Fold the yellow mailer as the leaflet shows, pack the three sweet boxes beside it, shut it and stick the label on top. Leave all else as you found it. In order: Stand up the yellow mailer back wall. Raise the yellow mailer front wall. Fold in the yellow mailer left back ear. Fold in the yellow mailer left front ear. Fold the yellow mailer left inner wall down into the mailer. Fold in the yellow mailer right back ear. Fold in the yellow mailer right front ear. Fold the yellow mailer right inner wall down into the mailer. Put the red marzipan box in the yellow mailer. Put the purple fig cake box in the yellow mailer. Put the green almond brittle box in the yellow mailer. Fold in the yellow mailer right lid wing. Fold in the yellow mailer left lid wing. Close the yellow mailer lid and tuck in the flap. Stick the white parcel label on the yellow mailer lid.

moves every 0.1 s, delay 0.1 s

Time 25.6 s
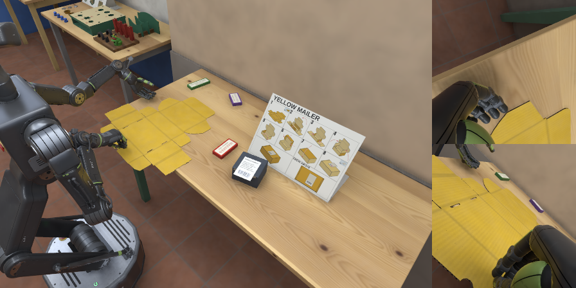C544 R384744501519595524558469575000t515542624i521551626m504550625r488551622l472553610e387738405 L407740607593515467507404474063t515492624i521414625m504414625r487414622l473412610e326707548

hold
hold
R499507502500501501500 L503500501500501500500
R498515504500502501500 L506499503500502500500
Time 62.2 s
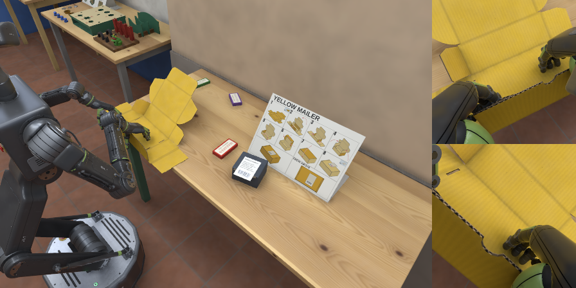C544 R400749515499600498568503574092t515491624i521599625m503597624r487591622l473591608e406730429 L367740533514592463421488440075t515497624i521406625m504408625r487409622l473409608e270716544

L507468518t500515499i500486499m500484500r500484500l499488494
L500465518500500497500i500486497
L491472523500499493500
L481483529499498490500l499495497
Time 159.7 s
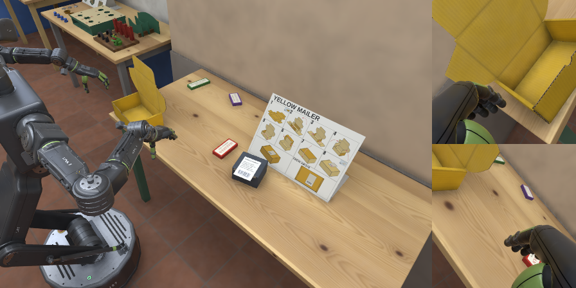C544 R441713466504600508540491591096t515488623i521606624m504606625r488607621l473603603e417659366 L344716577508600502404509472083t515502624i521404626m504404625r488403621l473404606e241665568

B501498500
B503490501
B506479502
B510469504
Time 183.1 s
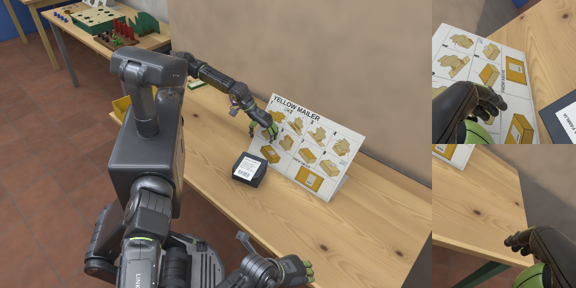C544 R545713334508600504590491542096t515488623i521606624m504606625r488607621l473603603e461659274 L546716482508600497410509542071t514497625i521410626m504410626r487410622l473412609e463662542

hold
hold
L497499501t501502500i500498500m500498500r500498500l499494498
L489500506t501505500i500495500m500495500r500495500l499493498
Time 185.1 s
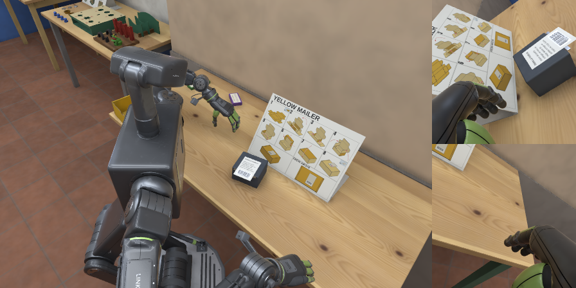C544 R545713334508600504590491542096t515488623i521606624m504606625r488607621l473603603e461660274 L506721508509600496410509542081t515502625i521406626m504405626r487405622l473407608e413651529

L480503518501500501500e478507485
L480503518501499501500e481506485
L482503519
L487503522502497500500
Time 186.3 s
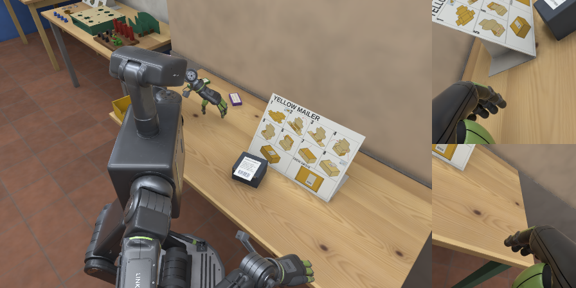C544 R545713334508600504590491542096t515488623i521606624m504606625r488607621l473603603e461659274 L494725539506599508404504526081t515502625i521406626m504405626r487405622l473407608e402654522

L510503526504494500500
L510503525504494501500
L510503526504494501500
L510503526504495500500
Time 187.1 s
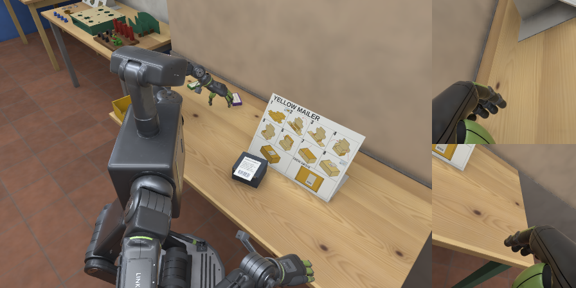C544 R545713334508600504590491542096t515488623i521606624m504606625r488607621l473603603e461659274 L502729563503598520400501510081t515502625i521406626m504405626r487405622l473407608e413654530

L510503526504494501500
L510502525504494500500
L510502525504494500500
L510503526505494500500
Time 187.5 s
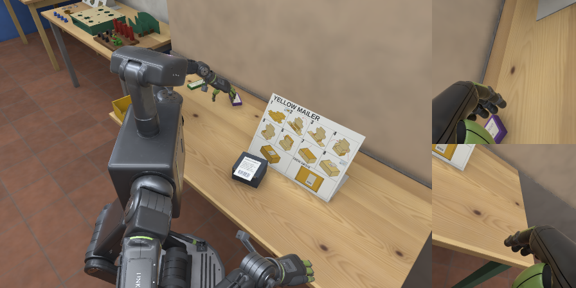C544 R545713334508600504590491542096t515488623i521606624m504606625r488607621l473603603e461659274 L506730575500597525400500501081t515502625i521406626m504405626r487405622l473407608e420654534

L510503526505494500500
L510503526504494500500
L510502526504494501500
L510502526504494501500
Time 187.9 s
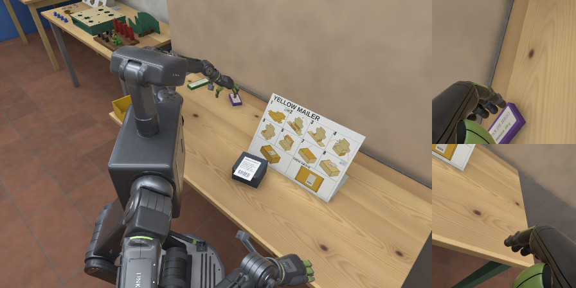C544 R545713334508600504590491542096t515488623i521606624m504606625r488607621l473603603e461659274 L510732587497595531400500491081t515502625i521406626m504405626r487405622l473407608e428655537

L510502526504495500500
L510503526504495500500
L509502524504494500500
L505501514
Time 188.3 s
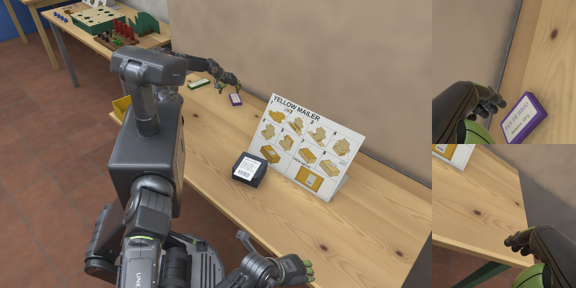C544 R545713334508600504590491542096t515488623i521606624m504606625r488607621l473603603e461659274 L514733599494593535401500483081t515502625i521406626m504405626r487405622l473407608e437657540

L502499504
hold
hold
hold
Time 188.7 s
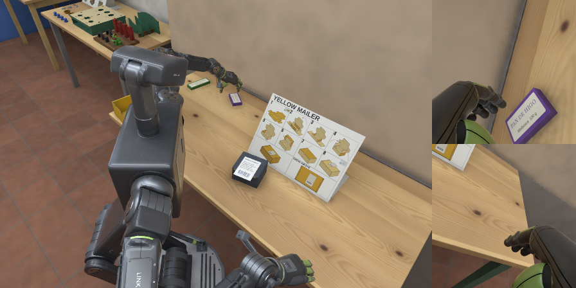C544 R545713334508600504590491542096t515488623i521606624m504606625r488607621l473603603e461659274 L515733602493593536402500481081t515502625i521406626m504405626r487405622l473407608e440657541

hold
hold
L500498498
hold
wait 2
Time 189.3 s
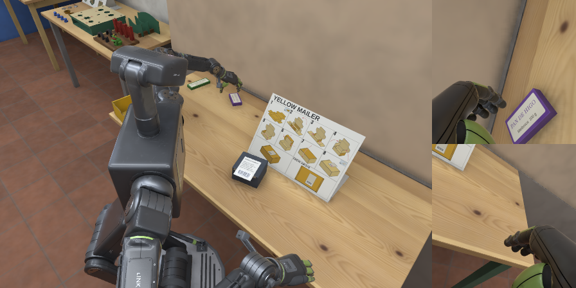C544 R545713334508600504590491542096t515488623i521606624m504606625r488607621l473603603e461659274 L515733601493593537402500481081t515502625i521406626m504405626r487405622l473407608e440657541

L509508503500499500500
L518517507500498500500
L521522508500498500500
L519523508500498500500
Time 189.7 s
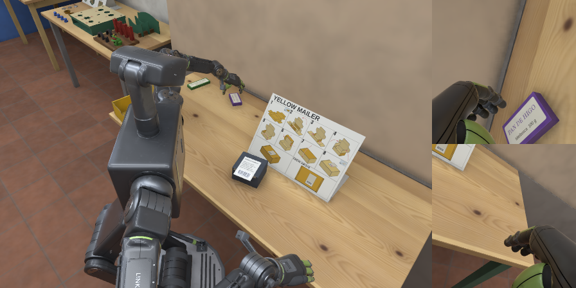C544 R545713334508600504590491542096t515488623i521606624m504606625r488607621l473603603e461659274 L520738604493593536402500480081t515502625i521406626m504405626r487405622l473407608e446659541

L513526505
L507526501
L502519500
L500511500
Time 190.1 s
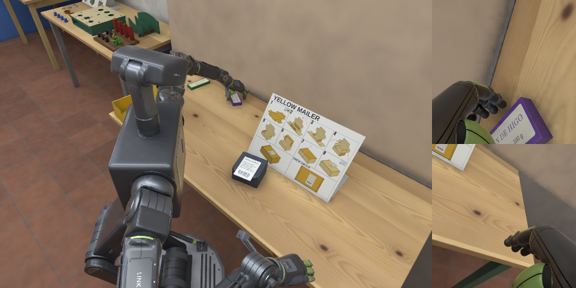C544 R545713334508600504590491542096t515488623i521606624m504606625r488607621l473603603e461659274 L525750606493593536402501478081t515501625i521405626m504405626r487405622l473407608e459664542

L498507499
Lt500489500i501511500m500511500r500511500l500513501
hold
Lt500489500i501513500m500512500r500511500l500512501
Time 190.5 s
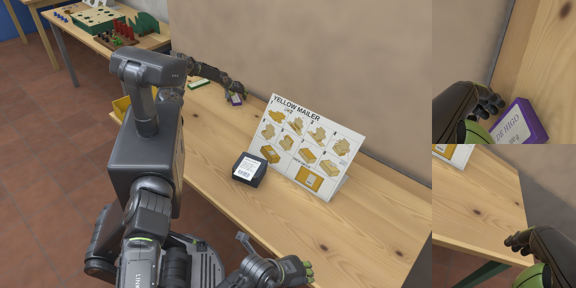C544 R545713333508600504590491542096t515488623i521606624m504606625r488607621l473603603e461659274 L525750606494593537403503478072t514496624i520406625m504413626r487413622l473418610e460665542

Lt501489500i501514501m500511500r500510500
Lt502501500i501514501m500505500r500505500
Li501514501m500505500r500505500
hold
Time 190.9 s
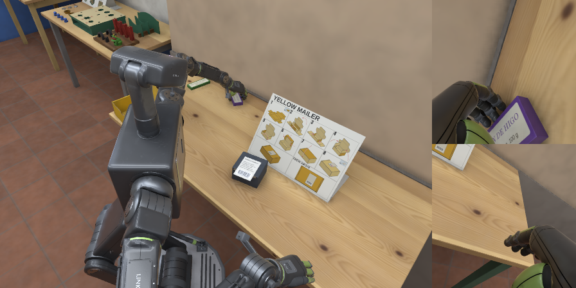C544 R545713334508600504590491542096t515488623i521606624m504606625r488607621l473603603e461659274 L526750606494593537403503478062t514494624i520411625m504423626r487422622l473421610e460665542

hold
Li501512500
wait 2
Lt501499500i502508500m500501499l500498500
Lt501491500i501504500m500503499
Lt502483499i501508500m500505498
Lt502478498i501512500m500506499
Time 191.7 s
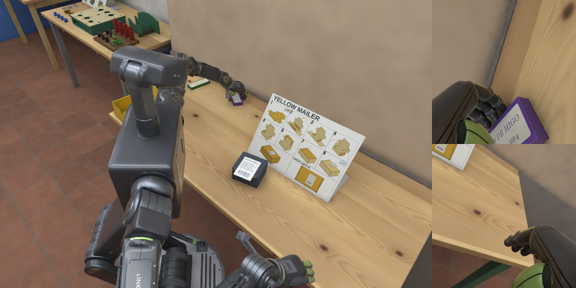C544 R545713334508600504590491542096t515488623i521606624m504606625r488607621l473603603e461659274 L526750606494593537403503478059t514492624i519411625m504424625r487423622l473420610e460665542

Li501514500l500499500
Lt502481498i501516500m501511498r500504499
Lm501514497
Lt501482498m501515497l500499500
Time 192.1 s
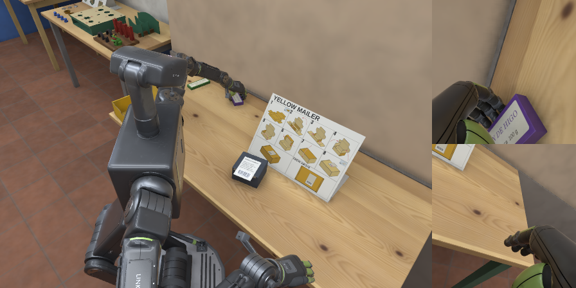C544 R545713334508600504590491542096t515488623i521606624m504606625r488607621l473603603e461659274 L525750606494593537403503478053t515487624i519415625m503422626r487422622l473419610e460665542

L497507499499500503500
L496507499t500481497m501515496
hold
hold
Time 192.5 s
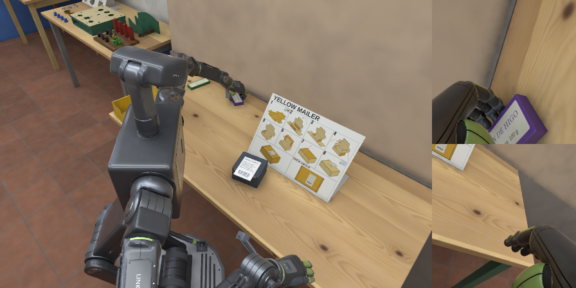C544 R545713334508600504590491542096t515488623i521606624m504606625r488607621l473603603e461659274 L526750606494593537403503478051t515487624i519418625m504423626r487424621l473418610e460665542

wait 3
L497485499
L496464499t499481497i502509499l500499500
L497449495t497480497i501503500r501503500
L495447484501500501500
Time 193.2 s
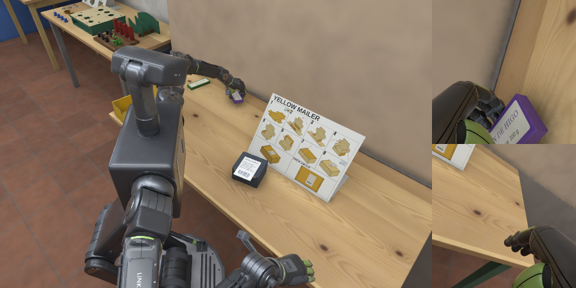C544 R545713334508600504590491542096t515488623i521606624m504606625r488607621l473603603e461659274 L525743606492593536402500478050t516488624i520422625m504424626r487425621l473418610e455662542

L493455470e462491496
L492467458501499500500
L491478451
L490486448
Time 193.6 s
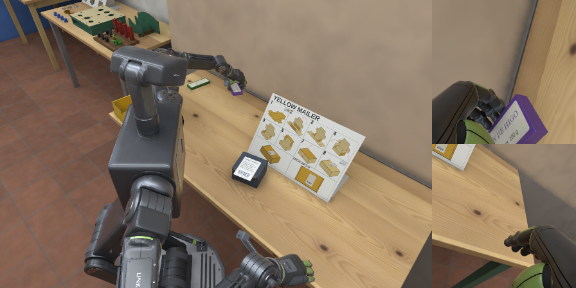C544 R545713334508600504590491542096t515488623i521606624m504606625r488607621l473603603e461660274 L523725593492593537402500478050t515488624i521422626m504424626r488425622l473417610e439658540

L491488446500500500500
L491488445e476497492
L491489445e480501493
L491490445e484501494
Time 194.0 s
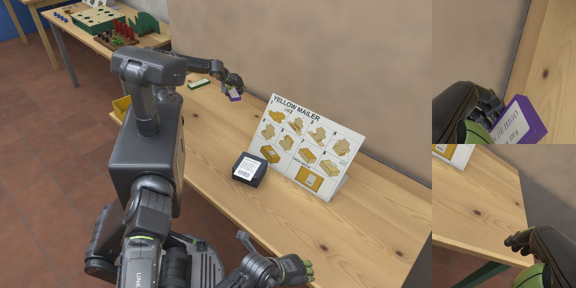C544 R545713334508600504590491542096t515488623i521606624m504606625r488607621l473603603e461659274 L519720571492593537402500478050t515488624i521422626m504424626r488425622l473417610e427655537

L491490446500500500500e488499495
L491490447e492500496
Re500499500 L494492464
L497497485
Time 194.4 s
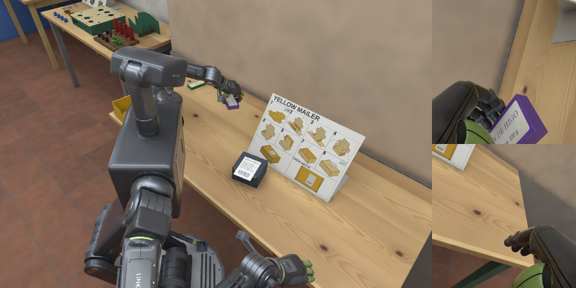C544 R545713334508600504590491542096t515488623i521606624m504606625r488607621l473603603e461660274 L515716547492592537403501478050t515488624i521422626m504424626r488425622l473417610e422655535

Le500502500
hold
hold
Lt497480497i499503499m500516495l500499500
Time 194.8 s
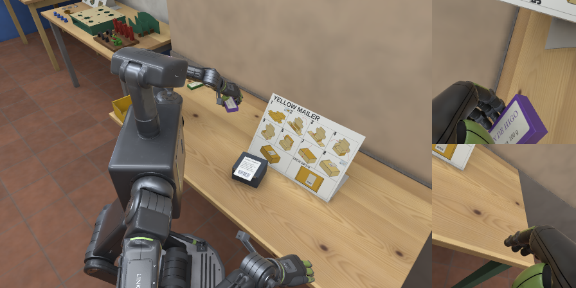C544 R545713334508600504590491542096t515488623i521606624m504606625r488607621l473603603e461660274 L514715544492593537402500478050t515488624i521422626m504424626r488425622l473417610e422655534

B496497502
B489491506
B480484512
B472477517
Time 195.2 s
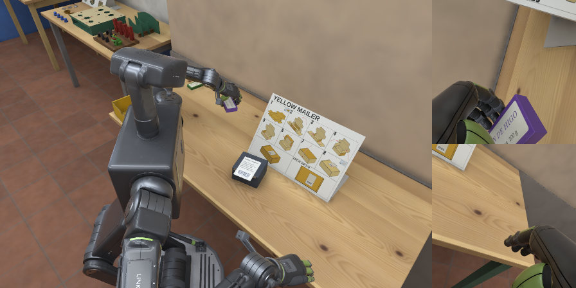C544 R545713334508600504590491543096t515488623i521606624m504606625r488607621l473603603e460660272 L512716543491593536403500477050t514488624i520422625m504424626r488425622l473416610e419655533

B465470521
B458465525
B454461528
B452459529
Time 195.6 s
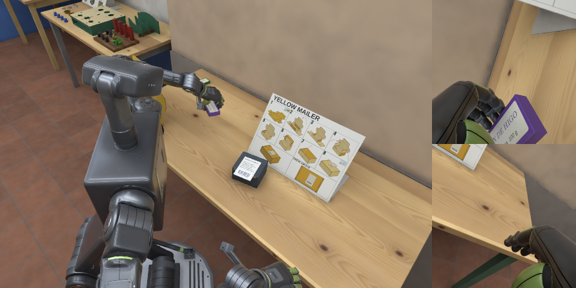C544 R534713327508600505587491548096t515488623i521606624m504606625r488607621l473603603e453661261 L488715534489593536404500471050t514488624i520422625m504424626r488425622l473416610e396655518

B451458530
B451459529
B454461527
B457464526
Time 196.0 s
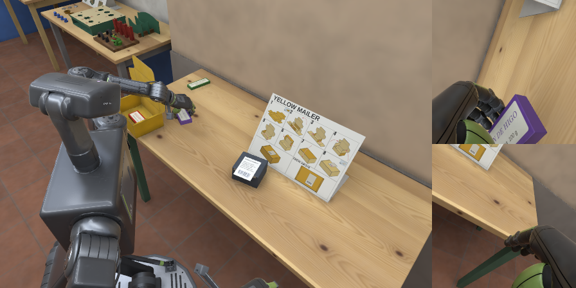C544 R519713316508600505582491556096t515488623i521606624m504606625r488607621l473603603e446660244 L455715519486593535407500463050t514488624i520422625m504424626r488425622l473416610e365655495

B463469523
B469474519
B477481514
B486489508
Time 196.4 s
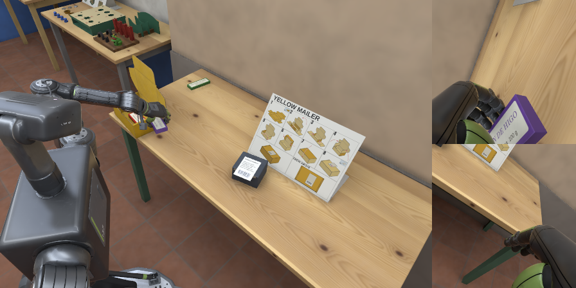C544 R508713307507600506578490561096t515488623i521606624m504606625r488607621l473603603e441660230 L430715504484593534410500456050t514488624i520422625m504424626r488425622l473416610e343655475

B494496504
B499506504
B499517510
B497529518
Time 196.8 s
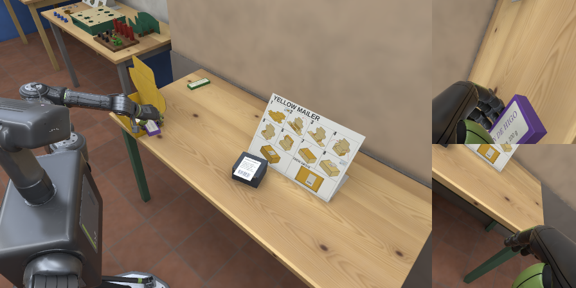C544 R507713306507600506577491563096t515488623i521606624m504606625r488607621l473603603e440659228 L425715502483593534411500454050t514488624i520422625m504424626r488425622l473416610e337656471

B495539525
B494547530
B493553533
B493557536
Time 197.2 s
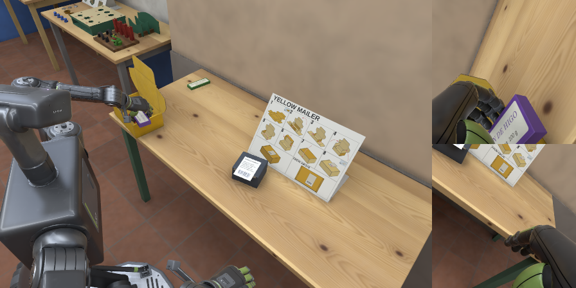C544 R504713330507600507572491568096t515488623i521606624m504606625r488607621l473603603e443660247 L408715520480593532415500448050t514488624i520422625m504424626r488425622l473416610e323655482

B493558537
B493555535
B493552533
Lt497480497m501517494l500499500 B494545529
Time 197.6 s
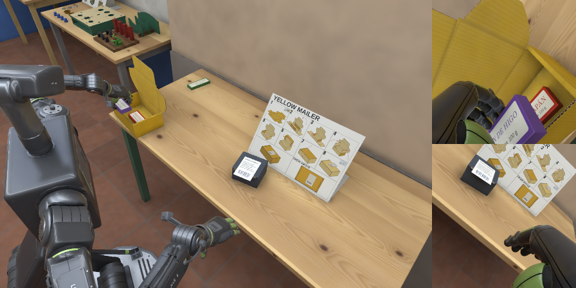C544 R494713371506600507564491577096t515488623i521606624m504606625r488607621l473603603e444660283 L376716547477593529421500438050t514488624i520422625m504424626r488425622l473416610e294655500

B496536523
B497525516
B498514509
hold
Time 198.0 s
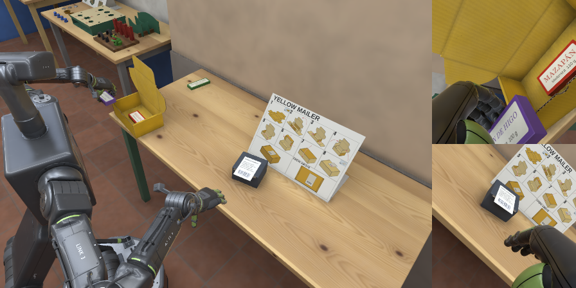C544 R487713390506600507559491580096t515488623i521606624m504606625r488607621l473603603e443661296 L359716559475593528425500433050t514488624i520422625m504424626r488425622l473415610e283655505

hold
hold
hold
hold
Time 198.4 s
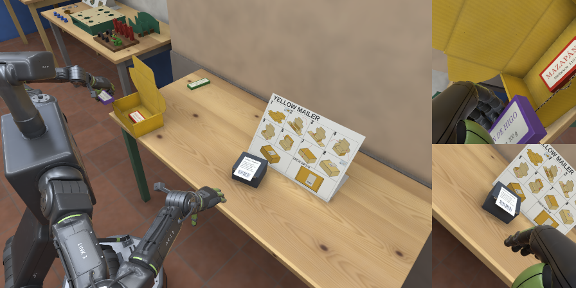C544 R488713390505600508558491581096t515488623i521606624m504606625r488607621l473603603e443661297 L358715558475593528426500433050t514488624i520422625m504424626r488425622l473415610e281655505

hold
hold
hold
hold
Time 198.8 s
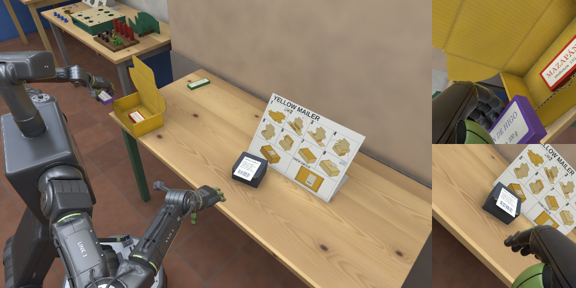C544 R487713391505600507558491581096t515488623i521606624m504606625r488607621l473603603e443660297 L358715559475593528426500433050t514488624i520422625m504424626r488425622l473415610e281655505

L521504498500501500500
L541509498500502500500
L550512498500503500500
L549512498501503500500
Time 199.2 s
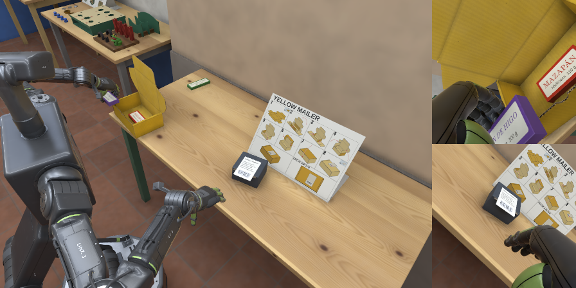C544 R487713391505600508558491581096t515488623i521606624m504606625r488607621l473603603e443660297 L367718558476593528425500434050t514488624i520422625m504424626r488425622l473415610e288657513

L548511497501503500500
L545509497500503500500
L528505498t499479497i500502500
hold
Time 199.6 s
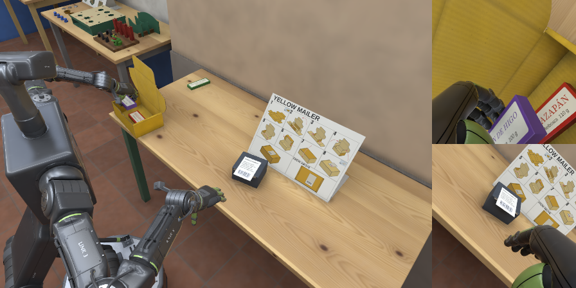C544 R488713391505600507558491581096t515488623i521606624m504606625r488607621l473603603e443660297 L388723558476593529422500438050t514488624i520422625m504424626r488425622l473415610e305661527

hold
L498498499
hold
hold
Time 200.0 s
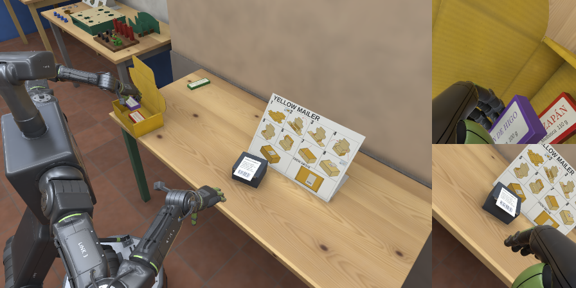C544 R487713391505600508558491581096t515488623i521606624m504606625r488607621l473603603e443660297 L390724557477593529422500438050t514488624i520422625m504424626r488425622l473415610e308662529

hold
L499499500
hold
hold
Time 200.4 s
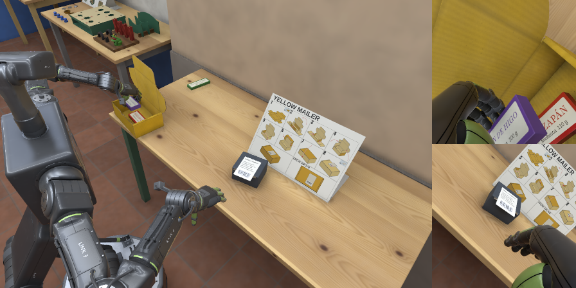C544 R488713391505600508558491581096t515488623i521606624m504606625r488607621l473603603e443660297 L390724557477593529422500438050t514488624i520422625m504424626r488425622l473415610e307662529

hold
L505510501
L509521503
L508526503
L505526502
